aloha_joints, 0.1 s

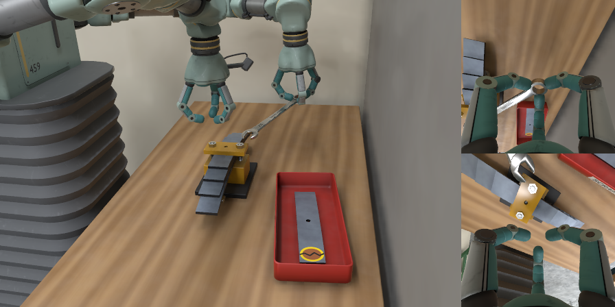R joints 107 5 -109 97 -99 85 -28, 446 43 1011, 0 0 -100, 0 -100 0, 27, tips 0 -22 132, 19 11 132, -18 11 132. L joints 86 33 -84 72 -136 112 45, 619 261 984, 6 6 -100, 72 69 9, 22, tips 0 19 130, 16 -11 130, -16 -7 130. Torso joints 409. Base. Camera 698 -824 1368, -21 87 -44, 98 21 -4
[1.502, 0.582, -1.471, 1.249, -2.372, 1.949, 0.791, 0.15, 0.000, 0.019, 0.130, 0.016, -0.011, 0.130, -0.016, -0.007, 0.130, 1.868, 0.089, -1.904, 1.689, -1.730, 1.478, -0.494, 0.19, 0.000, -0.022, 0.132, 0.019, 0.011, 0.132, -0.018, 0.011, 0.132, 0.409, 0.000, 0.000, 0.000]

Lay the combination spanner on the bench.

[1.493, 0.616, -1.462, 1.193, -2.378, 1.949, 0.842, 0.05, 0.000, 0.011, 0.127, -0.001, 0.003, 0.115, 0.001, -0.006, 0.118, 1.869, 0.089, -1.903, 1.689, -1.730, 1.478, -0.494, 0.19, 0.000, -0.022, 0.132, 0.019, 0.010, 0.132, -0.018, 0.011, 0.132, 0.409, 0.000, 0.000, 0.000]
